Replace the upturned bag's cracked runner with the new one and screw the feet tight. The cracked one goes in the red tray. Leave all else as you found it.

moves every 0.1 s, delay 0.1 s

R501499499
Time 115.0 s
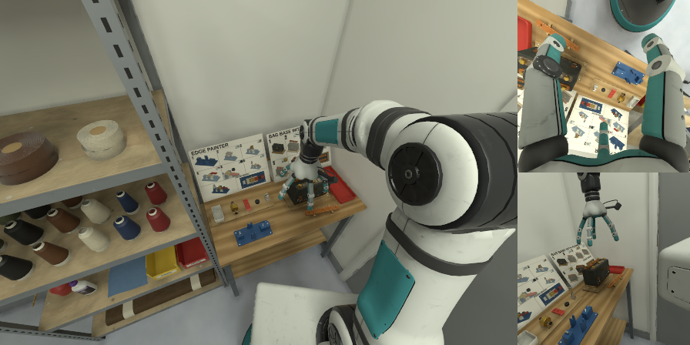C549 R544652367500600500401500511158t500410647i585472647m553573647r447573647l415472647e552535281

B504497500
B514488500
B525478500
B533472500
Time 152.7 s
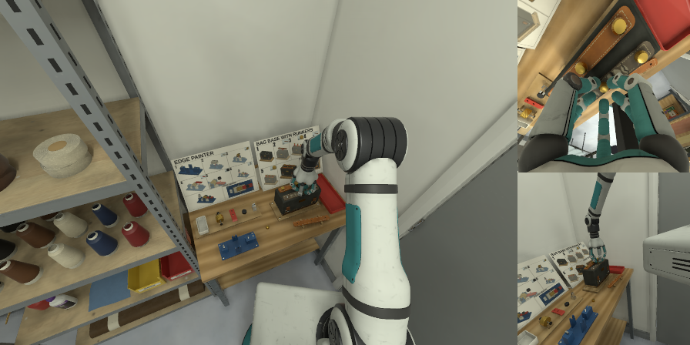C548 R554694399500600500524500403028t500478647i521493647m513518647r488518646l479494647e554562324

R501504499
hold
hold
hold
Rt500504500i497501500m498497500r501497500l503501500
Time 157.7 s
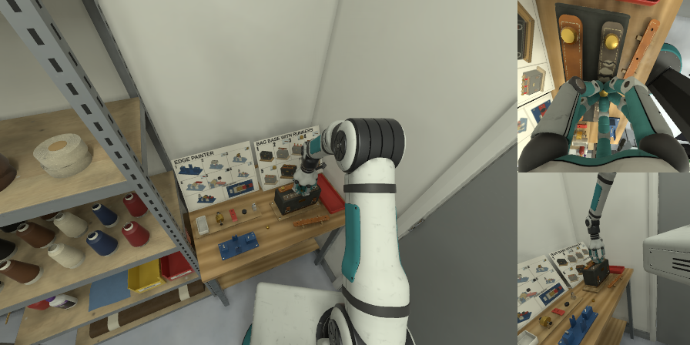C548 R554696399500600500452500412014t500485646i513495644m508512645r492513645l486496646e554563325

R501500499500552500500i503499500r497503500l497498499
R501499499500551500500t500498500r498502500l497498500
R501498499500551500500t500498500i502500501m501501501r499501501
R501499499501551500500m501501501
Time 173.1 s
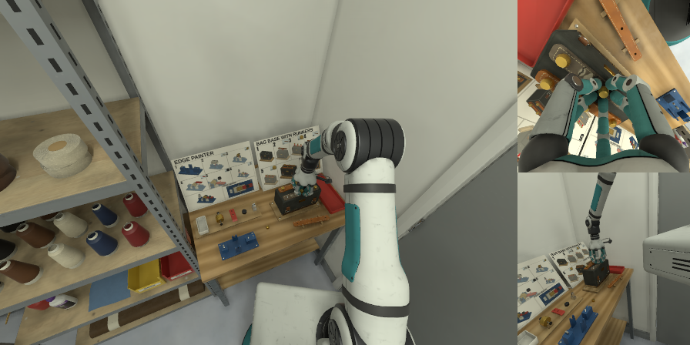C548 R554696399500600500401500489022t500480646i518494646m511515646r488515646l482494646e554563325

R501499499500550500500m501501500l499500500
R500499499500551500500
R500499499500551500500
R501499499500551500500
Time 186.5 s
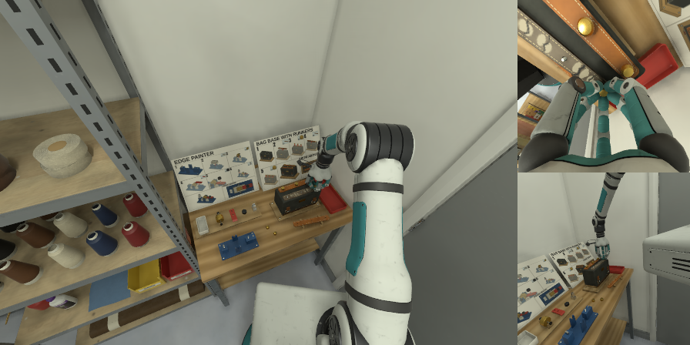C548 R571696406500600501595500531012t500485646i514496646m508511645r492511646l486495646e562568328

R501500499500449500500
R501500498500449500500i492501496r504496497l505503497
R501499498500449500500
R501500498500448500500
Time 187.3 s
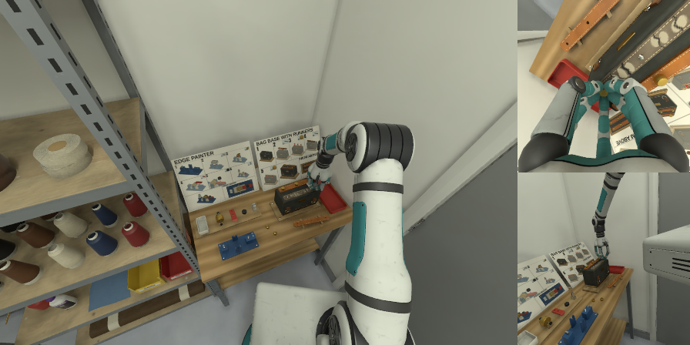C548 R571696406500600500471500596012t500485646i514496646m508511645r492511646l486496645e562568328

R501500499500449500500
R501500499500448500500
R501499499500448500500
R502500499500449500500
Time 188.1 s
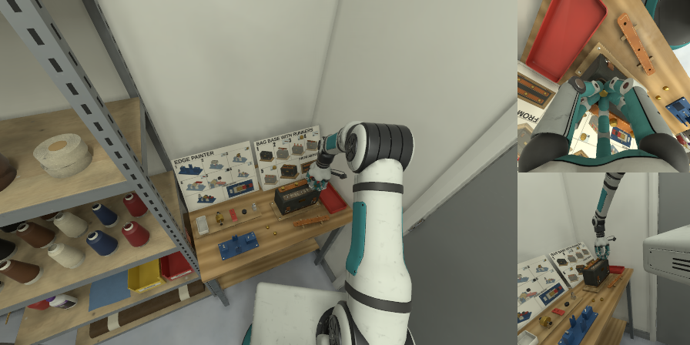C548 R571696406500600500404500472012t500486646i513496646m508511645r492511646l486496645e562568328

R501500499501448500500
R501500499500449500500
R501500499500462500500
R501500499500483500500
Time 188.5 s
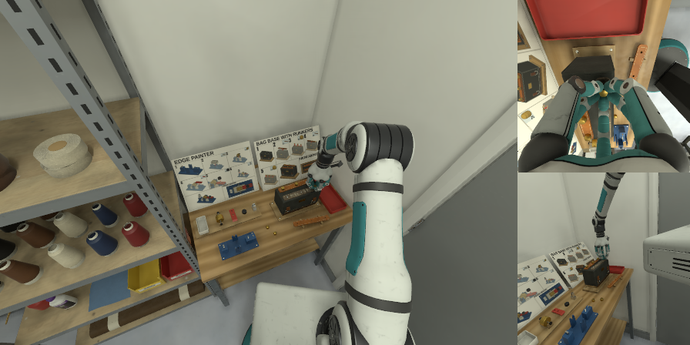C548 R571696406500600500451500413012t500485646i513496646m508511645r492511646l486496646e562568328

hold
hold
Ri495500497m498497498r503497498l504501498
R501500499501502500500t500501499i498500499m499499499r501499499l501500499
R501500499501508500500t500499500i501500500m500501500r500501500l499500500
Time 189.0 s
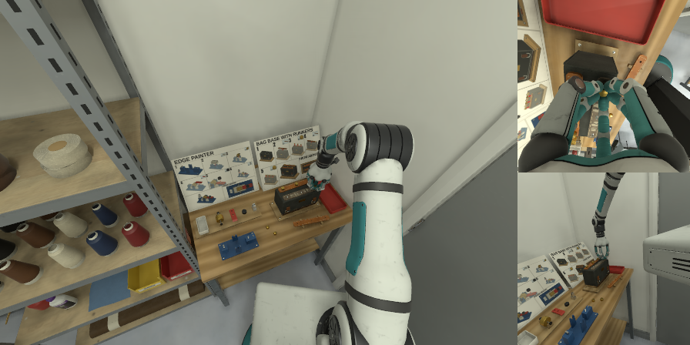C548 R571696406500600500465500406012t500485646i513496646m508511645r491511646l486496646e562568328

R501500499500517500500m501501500
R501500499500531500500t500499500i501500500r499500500l499500500
R501500499500544500500t500499500i501500500m501501500r499500500
R500499499500551500500t500497500i503499500m502503500r498502500l497498500
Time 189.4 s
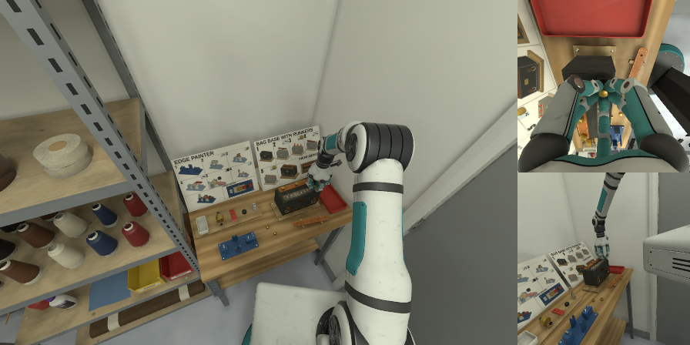C548 R571696406500600500442500418015t500484646i515495646m509512645r491513646l484496646e562568328

R500499499500552500500r498502500
R501499499500551500500m501501500r498501499
R501499499500550500500t500499500i503499500m501501501r498502500
R501499499500550500500t500499500m501502501
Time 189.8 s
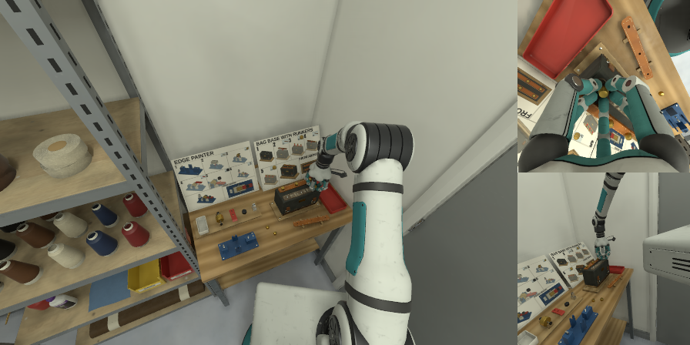C548 R571696406500600500402500482021t500481646i517495646m511514645r489515646l482494646e562568328

R500499499500551500500t500498501l499500501
R500499499500551500500
R501499499500551500500
R501499499500551500500
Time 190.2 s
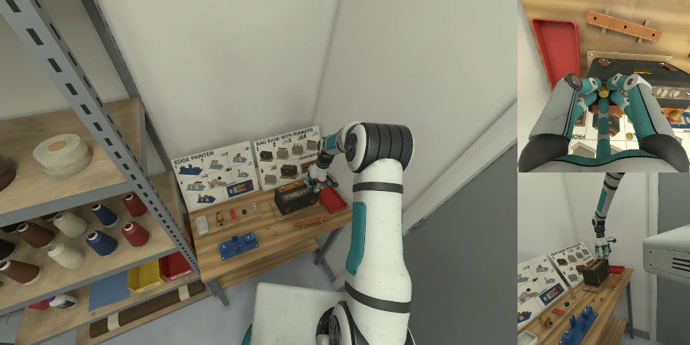C548 R571696406500600500417500555024t500480646i519494646m512516646r488516646l480494647e562568328

R501499499500551500500
R501499499500551500500
R501499499500551500500
R500499499501550500500
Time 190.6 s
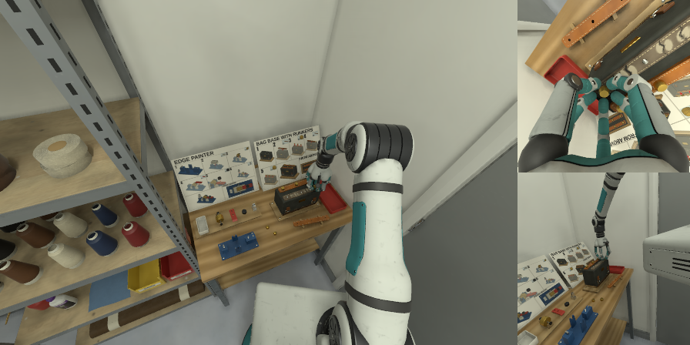C548 R571696406500600500479500598025t500479647i519494646m512516646r488516646l480494647e562568328

R500499499501550500500
R501499499500551500500
R501499499500551501500
R501499498500551500500
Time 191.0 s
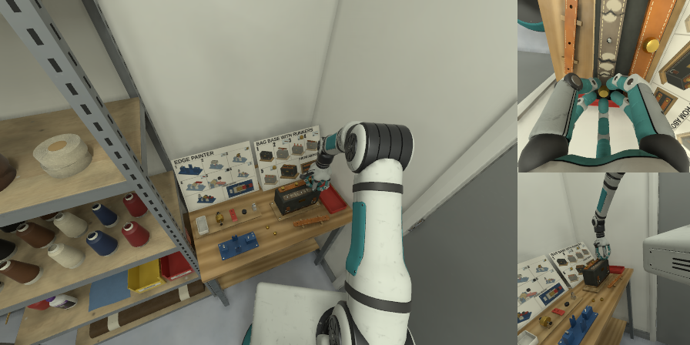C548 R571696406500600500553500585025t500479647i519494646m512516646r488516646l480494647e562568328

R501499498500551500500
R500499499500551500500
R501499499500551500500
R501499499501550500500
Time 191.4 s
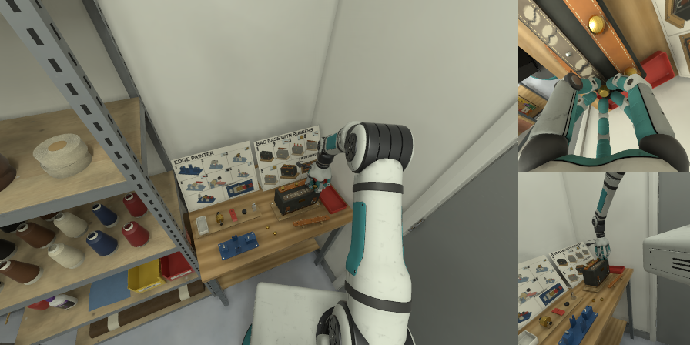C548 R571696406500600500597500524025t500479647i519494646m512516646r488516646l480494647e562568328

R501499499501550500500
R500498499500551500500
R500499499500551500500
R501499499500551500500
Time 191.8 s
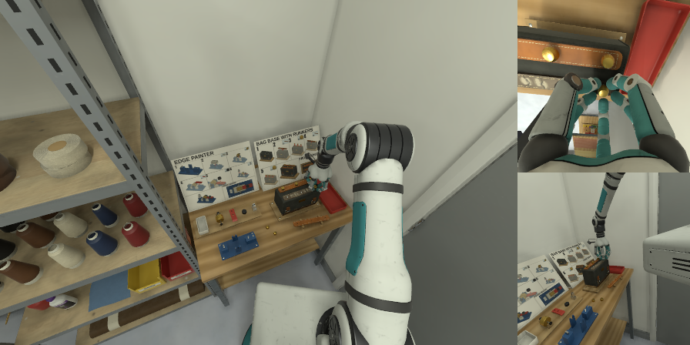C548 R571696406500600500586500450025t500479647i519494646m512516646r488516646l480494647e562568328

R501499498500551500500
R501499499500551500500
R500499499500537500500
R500499499500516500500
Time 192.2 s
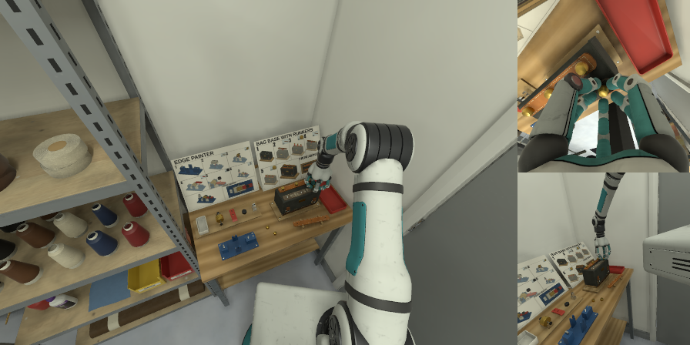C548 R571696406500600500527500404025t500479647i519494646m512516646r488516646l480494647e562568328

hold
R501499499
R501499499501500500500l501500500
Rt500504500i497501501m499498501r502498501l504501500
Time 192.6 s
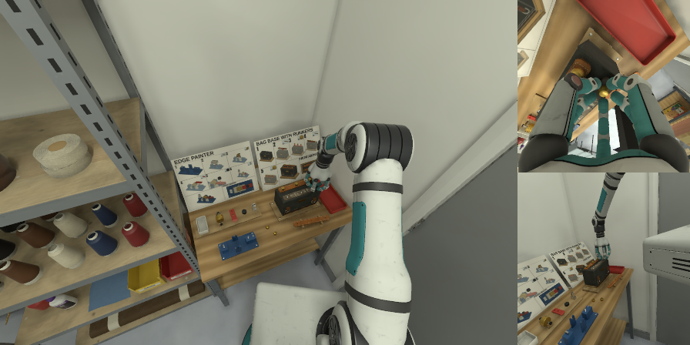C548 R571696406500600500513500401025t500479647i519494646m512516646r488516646l480494647e562568328

R501499498500499500500t500505500i496501501m498497501r503497501l505501500
Rt500505500i495501500m497496500r503496500l505502500
R501499499500499500500t500501500i497501499m499498499r502498499l502501499
R501499499500485500500t500504497i493502496m496495496r504495496l507502496
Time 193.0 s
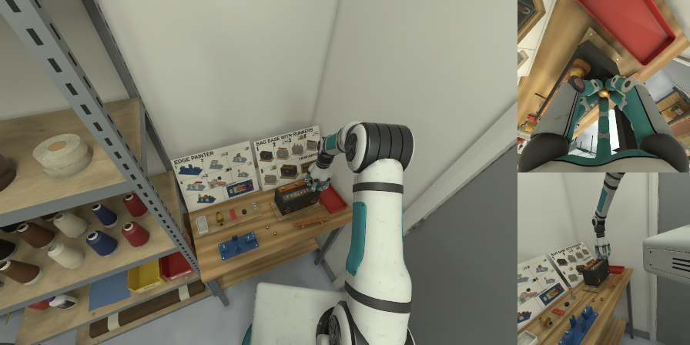C548 R571696406500600500513500401018t500484647i516495647m510514647r490514647l484495647e562568328

R501499499500465500500t500503498i496501498m498497498r503496498l505501497
R501499499500452500500t500504498i495501498m497496498r503496498l506502497
R501499499500449500500i495501498
R501499499500448500500t500505498i494502497m497495498r504495497l507503497
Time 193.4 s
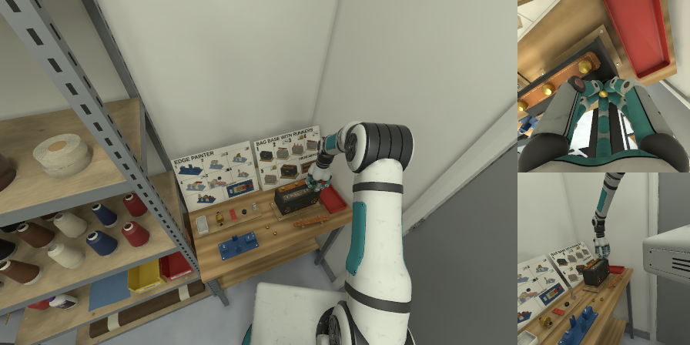C548 R571696406500600500555500416014t500485646i514496646m508512646r491512646l485495646e562568328

R501499499500448500500i493502496m497495497l507503496
R501499498500448500500
R501499498500448501500i493501497r505495497
R501499499500448501500
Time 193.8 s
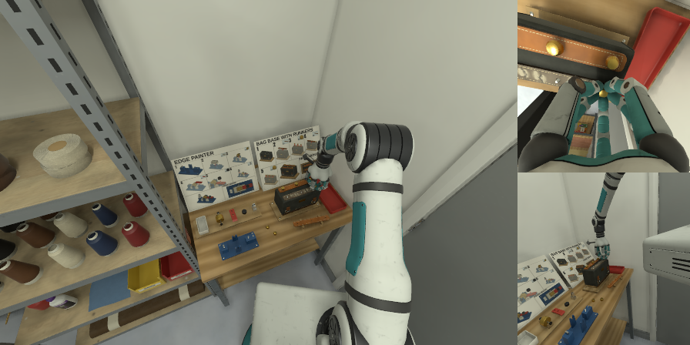C548 R571696406500600500598500480013t500485646i514496646m508512645r491512646l486495646e562568328

R501499499500448500500
R501499498500448500500
R501500498500448500500
R501500499500448500500
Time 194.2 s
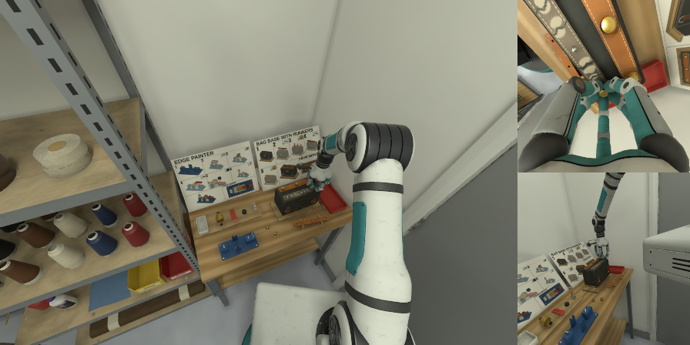C548 R571696406500600500583500555013t500485646i514496646m508512645r491512646l486495646e562568328

R501499499500448500500
R501499499500448500500
R501500499500449500500
R501500499500449500500
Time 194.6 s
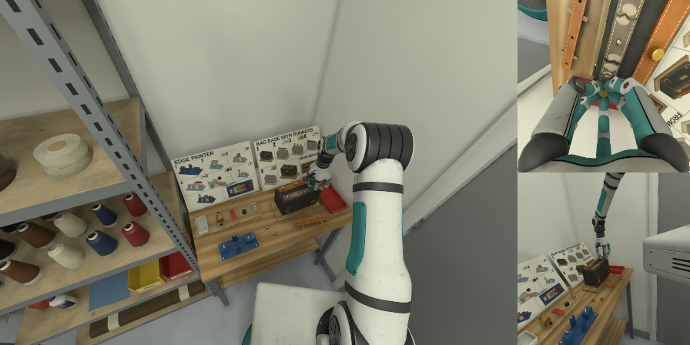C548 R571696406500600500520500598013t500485646i514496646m508512645r492512646l486495646e562568328

R501499499500448500500
R501500499500448500500
R501500499500448500500i492501496m497495497l505503498
R501499499500448500500
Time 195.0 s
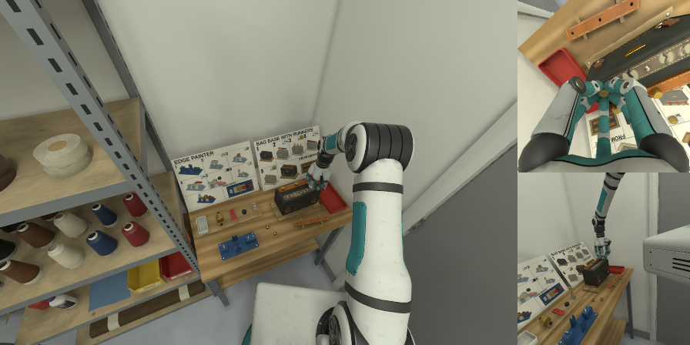C548 R571696406500600500445500584013t500485646i514496646m508512645r492512646l486495646e562568328

R501500499501448500500
R501500499501448500500
R502500499500448500500
R501500499500448500500
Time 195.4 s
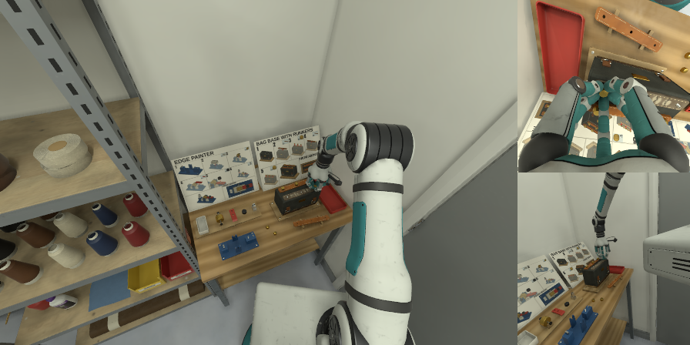C548 R571696406500600500402500520013t500485646i514495646m509512645r492512646l486496646e562568328

R501500499500448500500
R501500499500448500500
R501500499501448500500i493502496m497494497l506502497
R501500499501448500500
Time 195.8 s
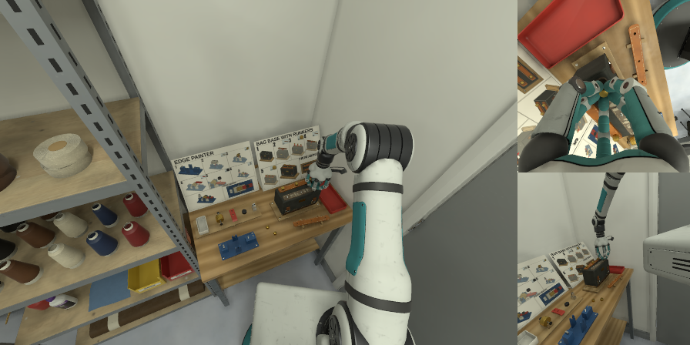C548 R571696406500600500417500444013t500485646i514495646m509512646r492512646l486496647e562568328

R501500499500455500500
R501500499500474500500
hold
hold
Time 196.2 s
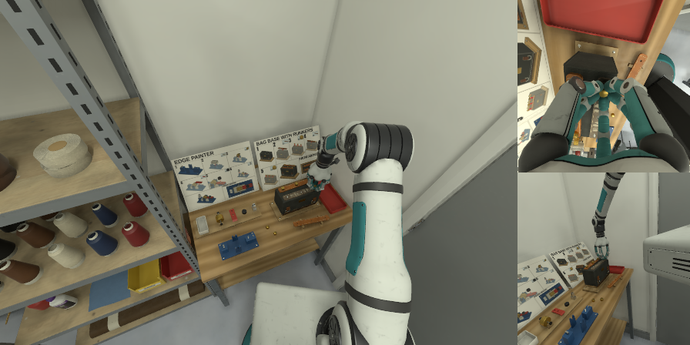C548 R571696406500600500464500407013t500485646i514496646m509512646r491512646l486496647e562568328

Rt500504498m497495497r503495497l506502497
R501500499500503500500t500502500i497501499m499498499r502498499l503501499
R501500499500508500500t500499500i501500500m501500500r500501500l499500500
R501500499500516500500
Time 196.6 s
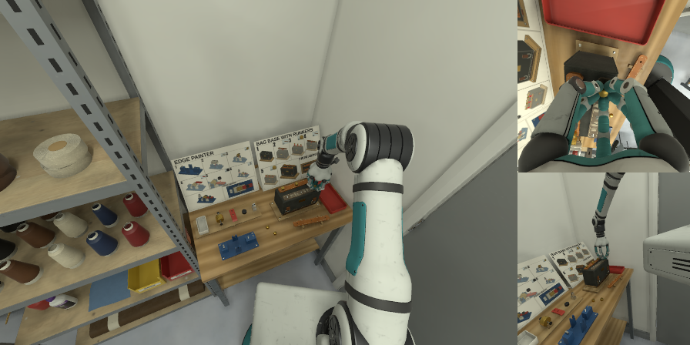C548 R571696406500600500464500407013t500485646i514496646m509512646r491512646l486495647e562568328

R501500499500531500500m500501500r499500500
R501500499500545500500t500499500i501500500m500501500r499500500l499499500
R501500499500550500500t500498500i502499500m501502500r498501500l498499500
R501499499500551500500t500496500i504499500m502504500r497502500l497498500
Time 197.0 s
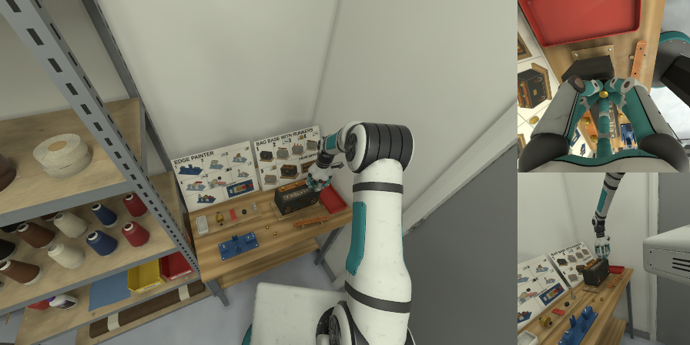C548 R571696406500600500428500431017t500484646i515495646m510513646r491514647l484496647e562568328

R501499499500551500500t500497500i503499500m502503500r497503499
R500499499500551500500m501502500r498502500l498499500
R500499499500551500500t500499500i502499500
R500499499500551500500
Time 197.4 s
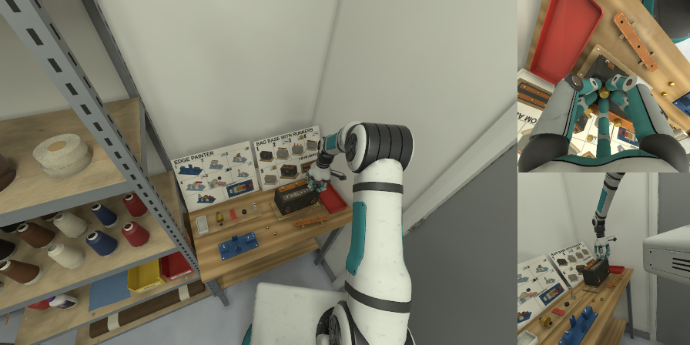C548 R571696406500600500400500501024t500480646i518494646m512516646r488516646l481494647e562568328

R501499498500551500500m500501501
R501499498500551500500
R501499499500551500500
R501499499500550500500
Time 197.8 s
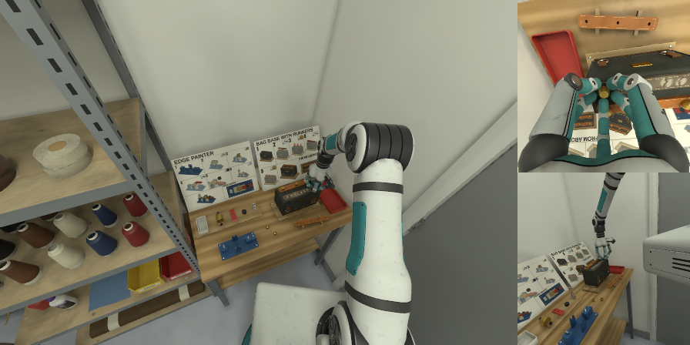C548 R571696406500600500429500570025t500480646i519494646m512517647r487517647l481494647e562568328

R501499499500550500500
R500499499500551500500
R500499499500551500500
R501499499500551500500
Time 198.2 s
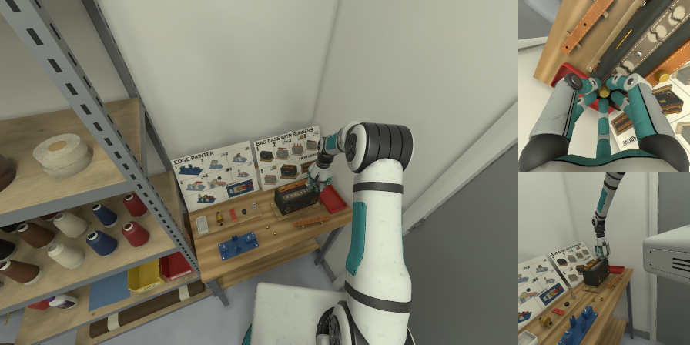C548 R571696406500600500498500600025t500480646i520494646m512517647r487517647l481494647e562568328

R501499499500551500500
R501499499501551500500
R501499499501551500500
R501499498500551500500
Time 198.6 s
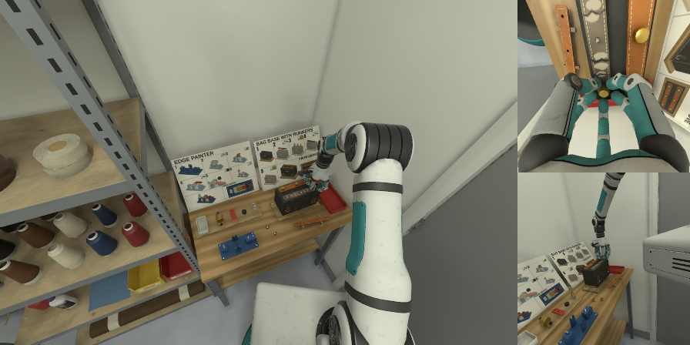C548 R571696406500600500568500573025t500480646i520494646m512517647r487517647l481494647e562568328

R501499498500550500500
R500499499500550500500
R500499499500551500500
R501499499500551500500
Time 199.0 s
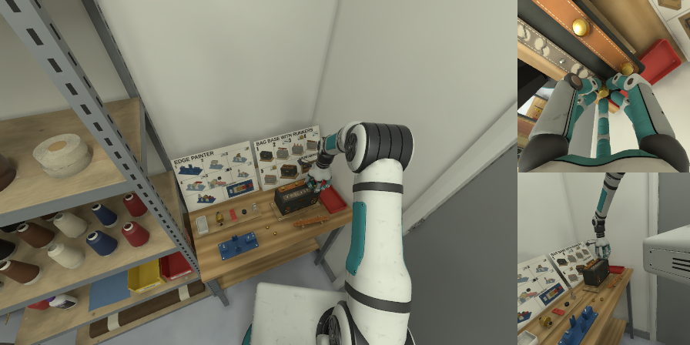C548 R571696406500600500600500505025t500480646i520494646m512517647r487517647l481494647e562568328

R501499499501551500500
R501499499501551500500
R500499499500551500500
R500499499500551500500
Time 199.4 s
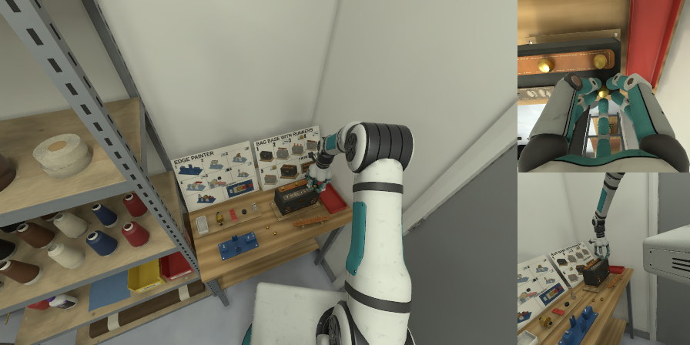C548 R571696406500600500575500434025t500480646i520494646m512517647r487517647l481494647e562568328

R501499499500550500500
R501499498500537500500
R501499498500517500500
hold
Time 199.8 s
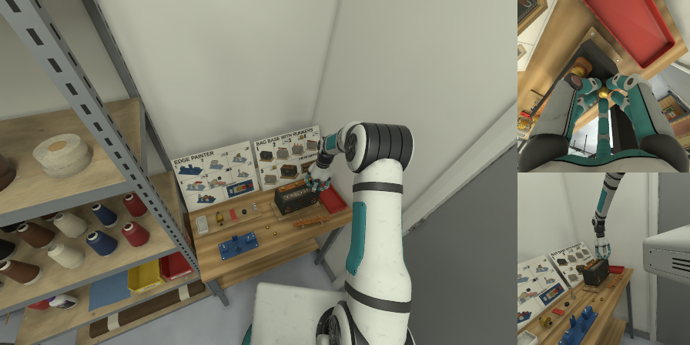C548 R571696406500600500516500401025t500480646i520494646m512517647r487517647l481494647e562568328

hold
R500498500t500501501i499500501m499498500r502498500l502501500
R500498500500499500500t500504501i496501501m497495500r503496500l505502500
R500499499500498500500t500505500r504496500
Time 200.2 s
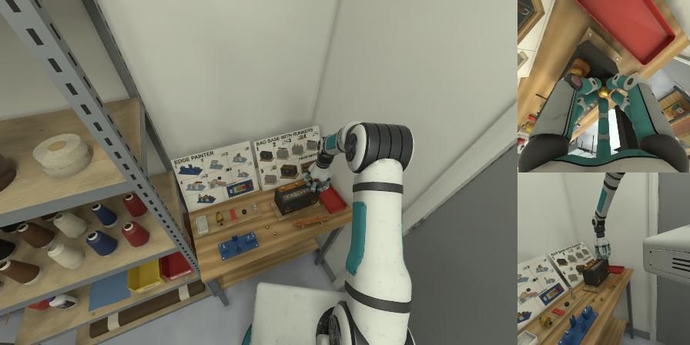C548 R571696406500600500512500401024t500480647i520494646m512517647r488516647l481494647e562568328

R501499499501495500500t500505500i494502500m497496500r503496500l505501500
R501499499501477500500t500504498i495502497m497496497r503496497l505501497
R501499499500458500500t500505497i492503495m495493495r505493495l508502495
R501499499500450500500i494502496r505494496
